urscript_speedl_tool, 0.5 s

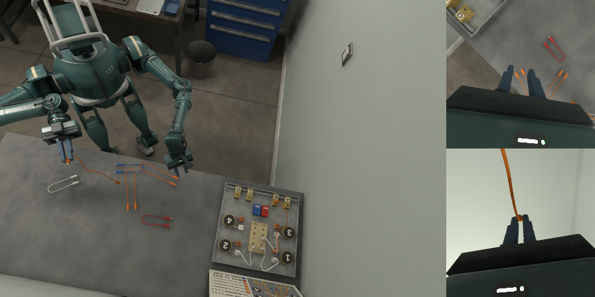R -407 885 338, 36 6 -93, 93 0 36, 11. L -43 1161 401, 14 95 -28, -90 0 -44, 30. Base. Camera 2203, 11 91 41, 99 -12 0

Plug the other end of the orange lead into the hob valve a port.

speedl(in_tool([-0.019, 0.001, 0.001, 0.01, -0.02, 0.00]), a=5) # right
rq_move(255) # right
speedl(in_tool([0.000, 0.000, 0.000, 0.00, 0.00, 0.00]), a=5) # left
rq_move(186) # left
set_base([0.000, 0.000, 0.000])
